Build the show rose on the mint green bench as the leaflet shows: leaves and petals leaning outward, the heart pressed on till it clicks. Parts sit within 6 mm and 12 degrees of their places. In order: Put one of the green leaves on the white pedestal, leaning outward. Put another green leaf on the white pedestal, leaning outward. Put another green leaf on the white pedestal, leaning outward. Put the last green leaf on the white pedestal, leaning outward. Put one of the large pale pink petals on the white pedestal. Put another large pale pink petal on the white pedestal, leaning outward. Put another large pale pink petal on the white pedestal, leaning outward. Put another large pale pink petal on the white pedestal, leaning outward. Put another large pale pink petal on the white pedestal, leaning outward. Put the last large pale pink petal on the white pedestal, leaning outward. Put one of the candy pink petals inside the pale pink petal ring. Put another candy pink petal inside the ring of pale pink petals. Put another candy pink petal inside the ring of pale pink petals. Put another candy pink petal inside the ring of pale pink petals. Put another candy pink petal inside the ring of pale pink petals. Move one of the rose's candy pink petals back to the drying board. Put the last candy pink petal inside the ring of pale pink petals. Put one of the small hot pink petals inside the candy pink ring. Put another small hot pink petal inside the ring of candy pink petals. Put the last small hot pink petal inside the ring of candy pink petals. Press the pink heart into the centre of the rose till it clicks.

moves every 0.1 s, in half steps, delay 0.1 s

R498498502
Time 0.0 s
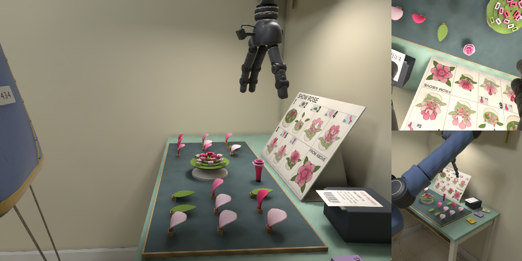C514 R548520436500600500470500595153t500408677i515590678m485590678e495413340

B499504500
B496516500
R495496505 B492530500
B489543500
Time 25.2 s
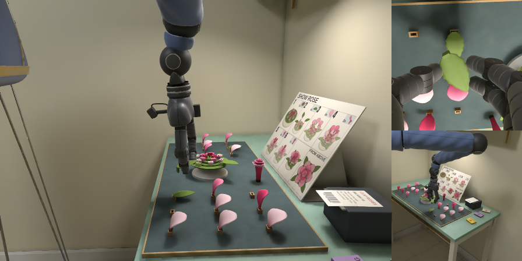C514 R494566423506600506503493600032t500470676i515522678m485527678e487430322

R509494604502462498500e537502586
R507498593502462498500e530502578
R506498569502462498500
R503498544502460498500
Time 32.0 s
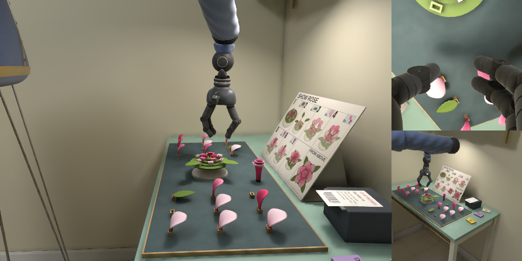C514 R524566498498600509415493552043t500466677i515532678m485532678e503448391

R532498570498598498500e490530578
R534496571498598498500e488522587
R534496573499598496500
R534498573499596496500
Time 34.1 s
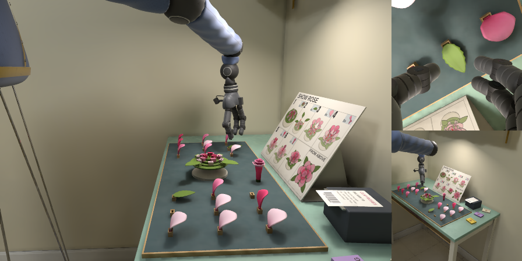C514 R543576532509600500557494582045t500465677i515533678m485533678e492461437

R498552500m500501500
R498546500
R498530500
R498518498
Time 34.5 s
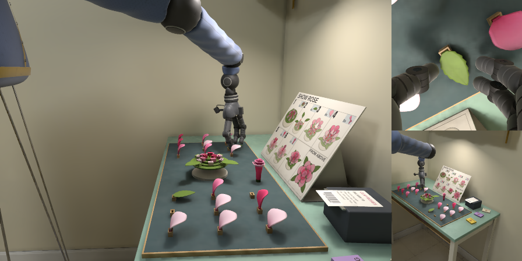C514 R543586532509600500557495582048t500464677i515534678m485534678e489467439

R498508500
R498500502
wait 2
R496498501t500505500i500495500m500495500
hold
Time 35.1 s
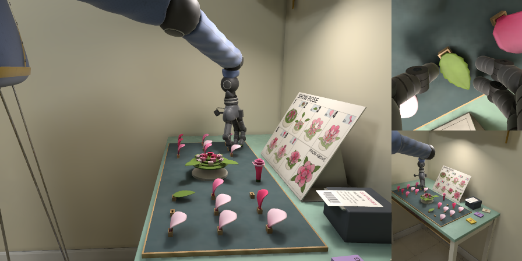C514 R543588531509600500557494582048t500464677i515534678m485534678e488468440

Rt500505500i500495500
Rt500502500i500495500m500495500
Rt500500499i500495500m500500501
Ri500495500m500501500
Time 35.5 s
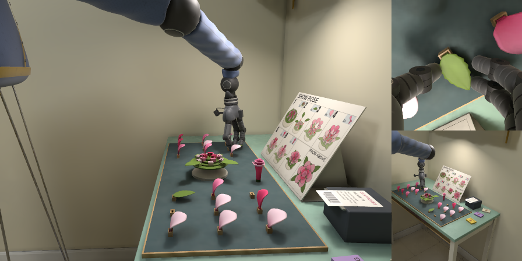C514 R543588531509600500557494582039t500468677i515529678m485530678e488469440

Ri500495500m500501500
Ri500495500
Rt500499501i500495500
Rt500501500i500498499m500497499
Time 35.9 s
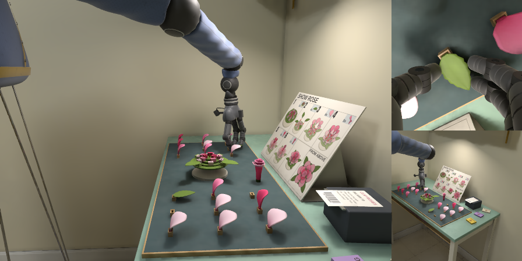C514 R543588532509600500557494582037t500468676i515523678m485531678e488468440

Rt500506499i500496498m500494498
Rt500508498i500494498m500493498
Rt500506498i500495498m500495499
Rt500507498i500494498m500495499
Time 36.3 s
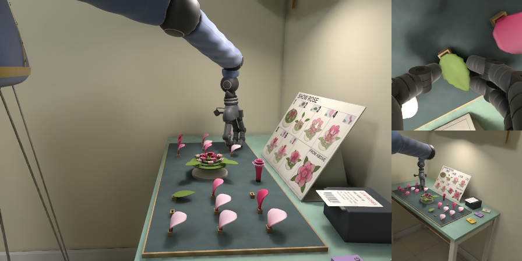C514 R543588532509600500557494582034t500469676i515522678m485528677e488468440

hold
Rt500507498i500493498m500494499
R498498502502496502500t500508498
R498494502503492503500
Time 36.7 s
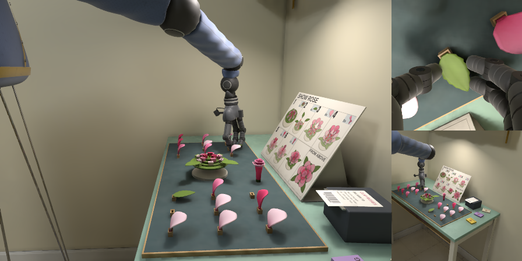C514 R543588532509600501557494582034t500469676i515522678m485528677e488468440

R498488500t500509498
R498478500500496500500t500510498i500492498m500493499
R496466501500488500500
R496452501500476500500t500510497i500491497m500492498e511466496
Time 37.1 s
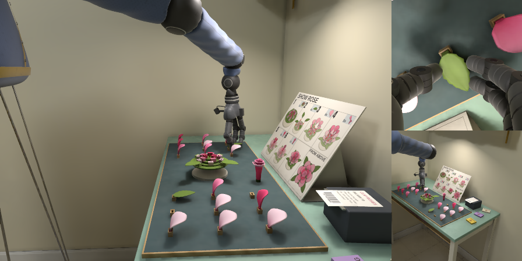C514 R543586532508600502552494585033t500470676i515522678m485528678e489467438

R496430499500468500500
R493414494500464500500
R472424469500462500500
R448448446500462500500
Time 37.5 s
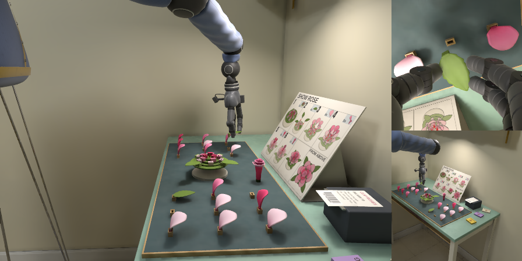C514 R542571531508600505530493595033t500470676i515521678m485527678e494458432

R433474429500464500500
R427490421500462502500e522490398
R425500421500462502500t500510498i500491498m500493498e516494405
R425500421500462502500e512496406
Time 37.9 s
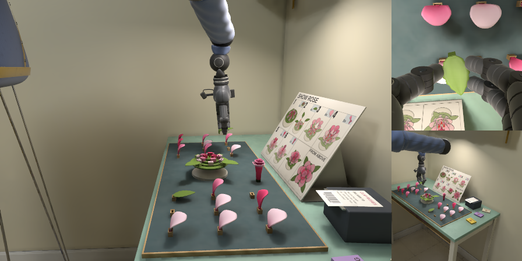C514 R528566515508599507502492600028t500472675i515519677m485525677e500453410

R425500421500462502500e507498408
R425500421500462502500t500510497m500492498e504496413
R425500421500462502500
R427500419500462502500
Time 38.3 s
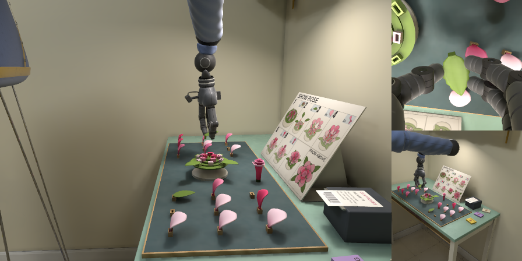C514 R512566498506599510474492596028t500472676i515519678m485525677e502451389

R432500426500462502500
R440500438500462502500
R454500456500462502500
R471500471500460502500
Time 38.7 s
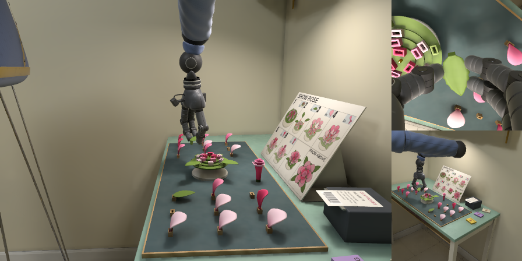C514 R499566483503599512448492585028t500472676i515519678m485525677e502450372

R486500487498444502500e501486488
R497498497498428502500e503480505
R499496504500416502500
R500498502500410502500e504476517
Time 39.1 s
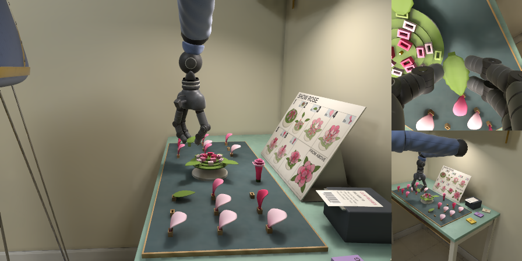C514 R496566480498599511416492553028t500472676i515519678m485525677e502447369

R500498500500412500500
R500496502500416500500
R498502502498436500500e504480528
R498510502498456500500
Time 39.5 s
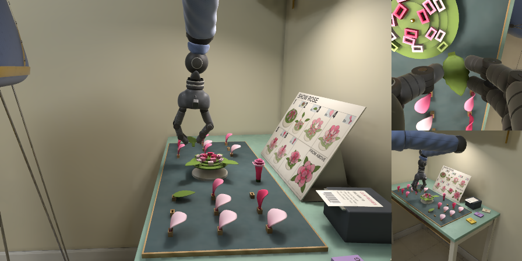C514 R496566480491599507401491493028t500472676i515519678m485525677e503442373

R498510502500476500500
hold
Rt500508498i500493498m500494499
Rt500507498i500494498m500495499
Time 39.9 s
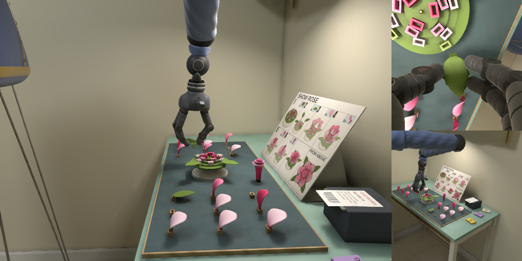C514 R496568480490599506403491478028t500472676i515519678m485525677e503440377

hold
R497498503497500497500
R497500503491500492500
R495500503483500484500
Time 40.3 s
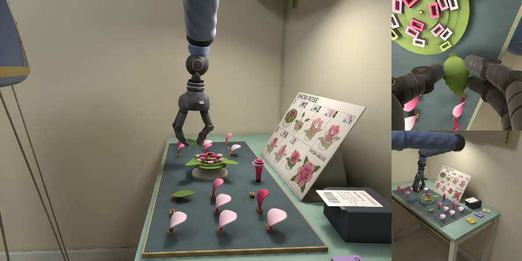C514 R496568480491600504403492478028t500472676i515519678m485525678e503440378

R493500503476500479500
R492500507470498475500t500508498i500493498m500494498e499460618
R495500505469498473500t500509497i500492497m500493498e494444642
R497498505469496471500t500510497i500491497m500492498
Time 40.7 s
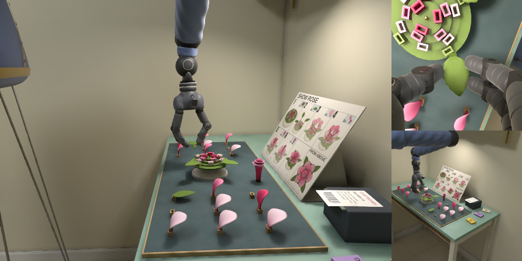C514 R496569480507599487403503478028t500472676i515519678m485525677e504435395

R495500503469494473500
R492506500469494475500
R495502503469494473500e465502634
R495502505469492473500e455488644
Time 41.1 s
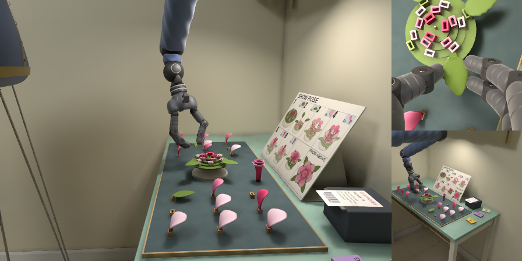C514 R496570480525591467405516472027t500472676i515519678m485524678e500430422

R495502505470490475500e444478648
R495504505472490478500e434480646
R495512503474492480500e431496634
R496518501481494486500e445516597
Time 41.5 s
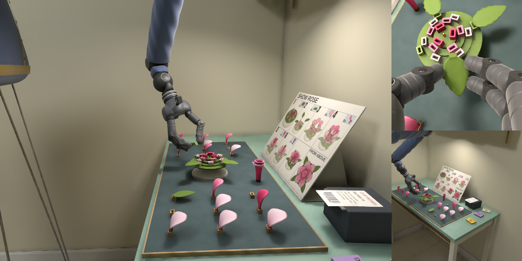C514 R496571480542577452411525461027t500472676i515519678m485524678e489426451

R498516502491496492500e472518547
R498518498t500509498i500493498m500494498
R500516498t500507498i500494498m500495498
R498516500
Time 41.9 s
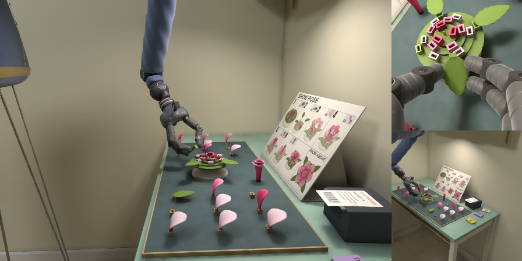C514 R496575480547572449413526457028t500472676i515519678m485524678e481428464

R496512501
R496510501m500495499
R498508502
hold
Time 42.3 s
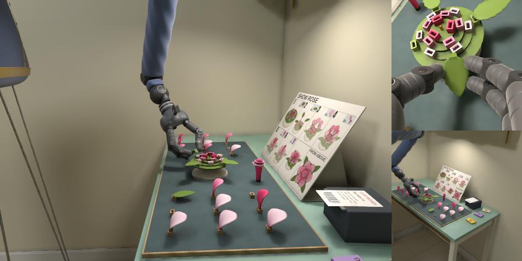C514 R496579480547572449413526457028t500472676i515519678m485525677e481432465

hold
R498498500
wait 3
Rt500505499i500496499m500496499
R496498499t500502500i500499500m500499500
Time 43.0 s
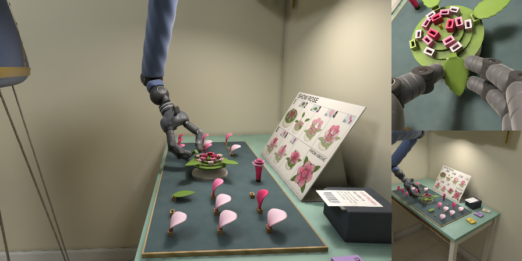C514 R496579480547572449413526457028t500472676i515519678m485525678e481432465

Rt500499500i500501500m500501500
Rt500498500i500502500m500502500
Rt500497500i500503500m500504500
Rt500496500i500504500m500505500
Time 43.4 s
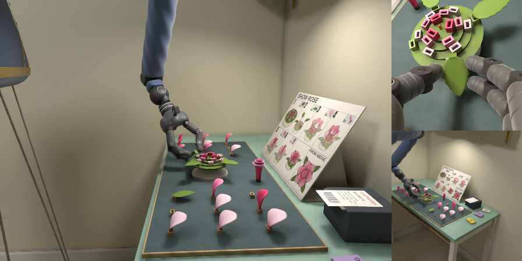C514 R496579480547572449413526457032t500470677i515521678m485526678e481432465

R498494502t500496500i500511500
R498488502t500499500m500503500
R498476502
R497462497500504500500m500501500e500470498
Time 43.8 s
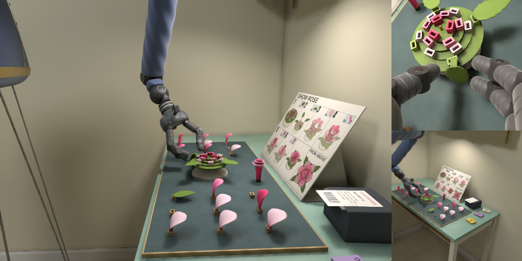C514 R496578480547572449413526457042t500466677i515531678m485531678e481431465

R497446487503518503500e510446482
R498438473509536506500e527444451
R499456455517556508500e550470408
R502478443523572509500e563492376
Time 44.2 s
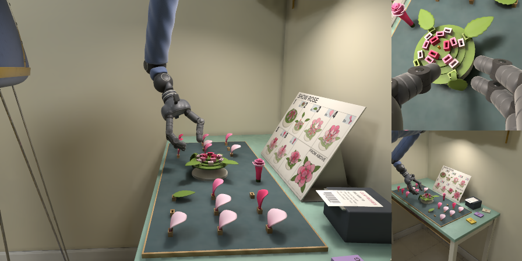C514 R495567476536575445407526475043t500467677i515532678m485532678e484421460

R503494439523576507500e561502366
R500498441523574505500
R496496444522570503500t500499500
R496496444522566501500
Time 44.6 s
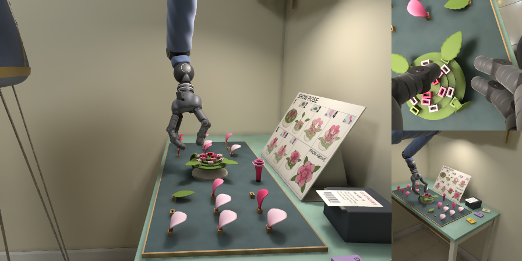C514 R495566464504586449407522531043t500467677i515532678m485532678e496420432

R495496446521564496500
R495496446522564494500
R495498446520564494500e513512341
R495498446520564492500
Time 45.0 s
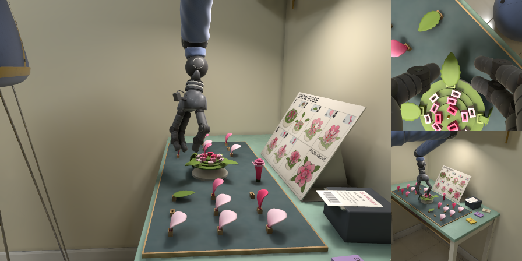C514 R494566452486593466433517573044t500466677i515532678m485532678e503422399

R493498445519564488500
R492500443517566485500
R492496441518568483500e471518338
R489496436517572479500e462516341
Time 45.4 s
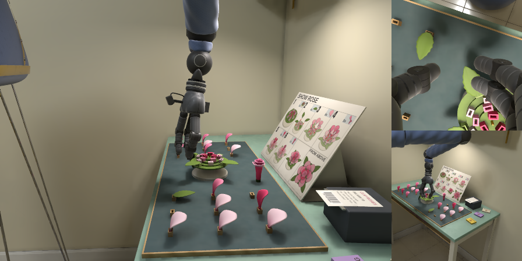C514 R493566441484598486477510597044t500466677i515532678m485532678e502425365

R488498430514580474500e454522341
R489502428510584471500
R486516430506582471500
R488526448503562476500e472528441
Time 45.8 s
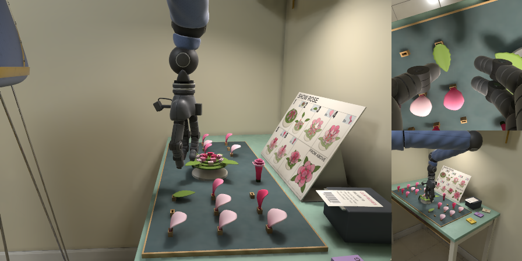C514 R491567426500600500536500593044t500466677i515532678m485532678e493429334

R494538472501534486500e489524477
R496534491499514494500
R498520500
R498506500
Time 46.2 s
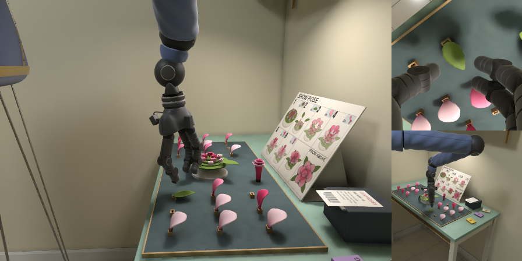C514 R491574420509600500557494582044t500466677i515532678m485532678e490434327

R496500499
hold
hold
R498508502t500498500i500502500m500503500
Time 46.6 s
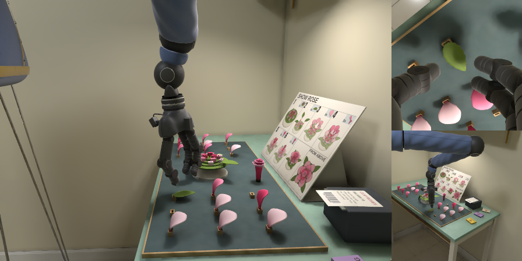C514 R491574420509600500557494582044t500466677i515532678m485532678e490435327

R500522502
R500540502
R498550502e501532513
R496546501
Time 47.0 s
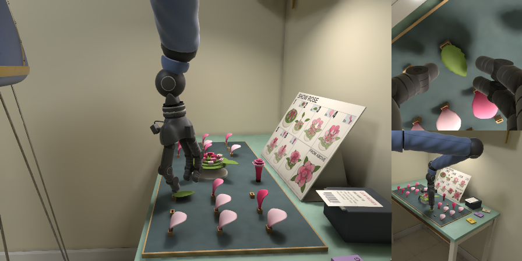C514 R491581420509600500557495582048t500464677i515534678m485534678e490439328

R498530502
R498516502
R496508501
R498502502
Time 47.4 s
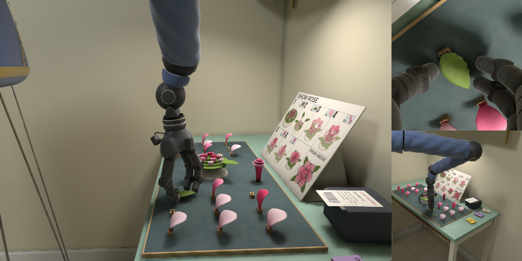C514 R491588420509600500557495582048t500464677i515534678m485534678e491443330

hold
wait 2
Rt500505500i500494500m500495500
hold
Rt500505500i500494500
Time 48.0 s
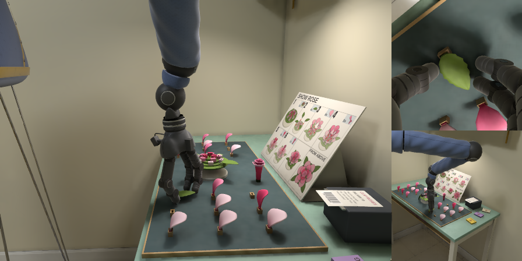C514 R491588420509600500557494582046t500465677i515533678m485534678e490444330

Rt500502500i500494500m500495500
R496498501t500500499i500494500m500500501
Ri500494500m500501500
Ri500494500m500501500
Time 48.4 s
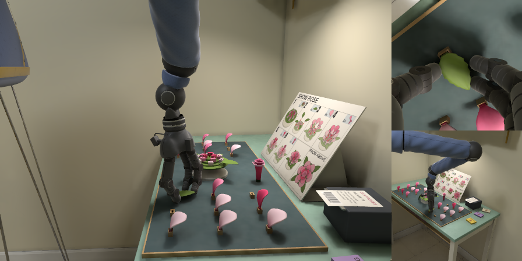C514 R491588420509600500557494582037t500468677i515526678m485530678e490444330

R498496502i500494499
Rt500503500i500498499m500496499
Rt500508499i500495498m500493499
Rt500512497i500493497m500490497
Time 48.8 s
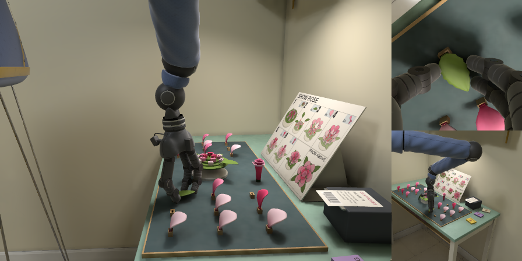C514 R491588420509600500557494582036t500467676i515522679m485530678e490444330

Rt500510497m500493498
Rt500508498i500493498
Rt500509498i500493498m500493499
Rt500510497i500492497m500492498
Rt500512497i500491497m500491498
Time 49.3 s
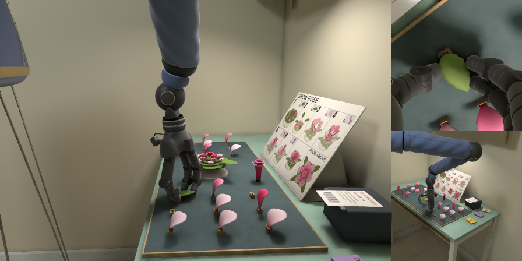C514 R491588420509600500557494582033t500469676i515521678m485527678e490444330

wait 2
R498496502502494502500
R499494504503490503500
R500488502503492503500
R498480502
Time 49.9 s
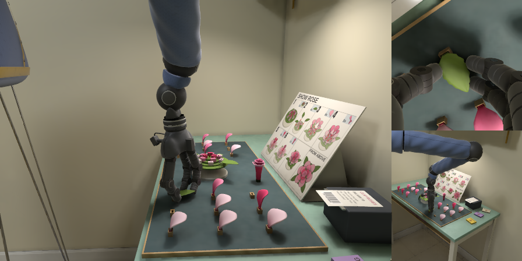C514 R491588420508600502553494585033t500470676i515521678m485527678e490444328

R498468502500492500500
R498456502500486500500t500508498i500494499m500495499e496470489
R498434502500482500500
R501418506500480498500
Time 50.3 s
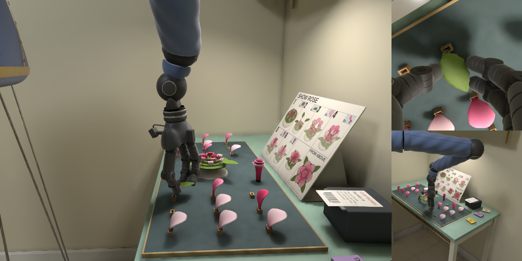C514 R491580421507600503546494588033t500470676i515522678m485527678e489440326

R512426529500478498500m500494498
R531442558500476500500t500510497i500492497m500493498e520464539
R543468579498476500500t500511497i500491497m500492498e534476571
R548488590498478500500t500508498i500493498m500494499e534490581
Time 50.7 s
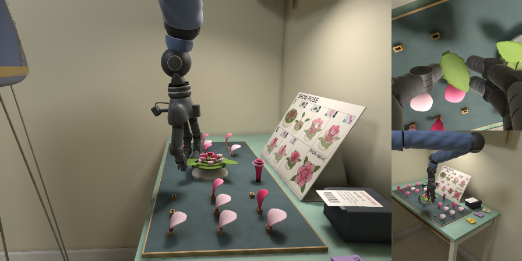C514 R495566428508600505531493595033t500470676i515522678m485527678e490430328

R550496592500478500500
R550496590502478498500
R549496588500478498500m500494498e524500579
R549496588500478498500e523498585
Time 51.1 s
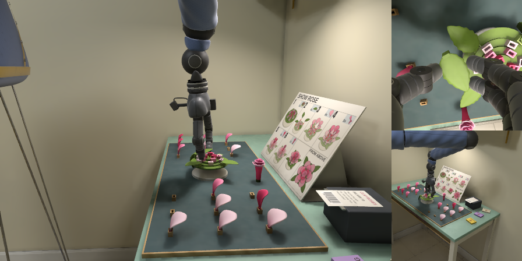C514 R507566448507600506514493599033t500470676i515522678m485528678e497429346

R548496592502478498500t500510497i500492497m500493498
R548498590502478498500t500511497i500491497m500492498
R551492588503478497500t500510497i500492497m500493498
R546498583501478496500t500508498i500494498m500495499
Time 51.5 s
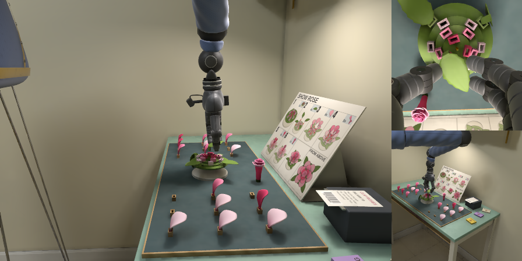C514 R518566467506600508498492600032t500470676i515522678m485527678e502429364

R536500569500478498500t500509497i500493498m500494498e508502567
R526502552502478498500t500510497i500492498m500493498e506496550
R513506527502482498500t500512496i500491497m500492497e503502523
R502508509500486498500
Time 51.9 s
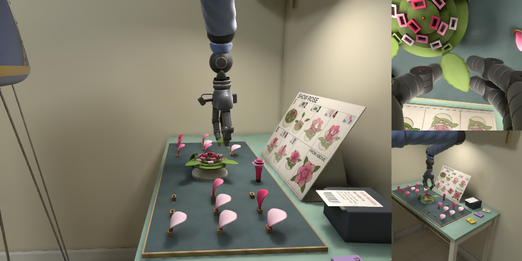C514 R526567481505599509481492598032t500470676i515522678m485528678e503429379

R498504500500492498500t500509497i500492497m500493498
Rt500507498i500493498m500494499
R498498502
hold
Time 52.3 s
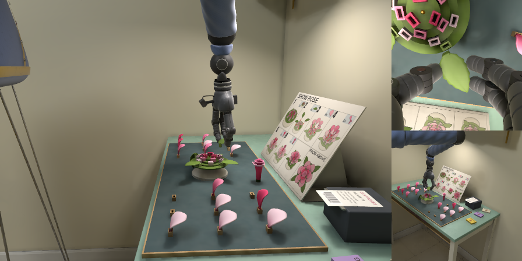C514 R526568481505599510476492597033t500470676i515522678m485528678e503429380

hold
hold
R498504500
R496512499500498500500
